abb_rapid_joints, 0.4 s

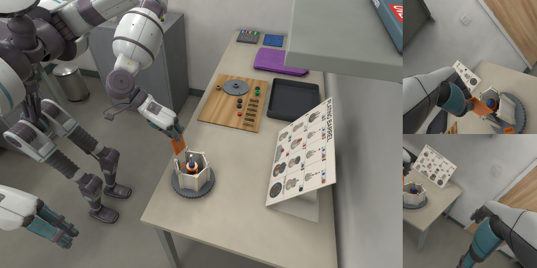R joints 26 66 36 129 72 -98 23, 515 -496 340, 0 0 -100, 100 0 0, 119, tips 21 -14 152, 30 130 154, 6 130 155. L joints 143 16 -118 120 50 -76 96, 668 -86 241, 27 21 -94, -94 26 -21, 0, tips 21 -51 153, 25 -68 155, 9 -56 79. Torso joints 444. Base. Camera 915 -585 844, -20 65 -73, 96 27 -2
T_ROB_R: MoveAbsJ [26.2,65.8,35.6,128.7,72.3,-98.3,22.9], vmax, fine, tool0;
T_ROB_R: g_MoveTo 119.0;
T_ROB_R: Set_thumb [21.3,-13.6,151.9];
T_ROB_R: Set_index [30.0,129.6,153.6];
T_ROB_R: Set_middle [5.7,130.3,154.5];
T_ROB_L: MoveAbsJ [142.6,15.9,-117.6,120.0,50.4,-76.3,96.0], vmax, fine, tool0;
T_ROB_L: g_MoveTo 0.0;
T_ROB_L: Set_thumb [21.2,-51.3,152.7];
T_ROB_L: Set_index [24.8,-68.1,155.3];
T_ROB_L: Set_middle [9.0,-55.6,79.0];
Set_torso [443.7];
Set_base [0.0,0.0,0.0];

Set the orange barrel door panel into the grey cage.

T_ROB_R: MoveAbsJ [26.1,65.8,35.5,128.8,72.3,-98.3,22.9], vmax, fine, tool0;
T_ROB_R: Set_index [30.0,129.5,153.6];
T_ROB_R: Set_middle [5.7,130.2,154.5];
T_ROB_L: MoveAbsJ [141.1,15.1,-119.1,120.1,47.6,-76.7,98.0], vmax, fine, tool0;
T_ROB_L: Set_thumb [27.8,-84.4,136.7];
T_ROB_L: Set_index [31.5,-33.5,137.3];
T_ROB_L: Set_middle [9.0,-54.8,79.6];
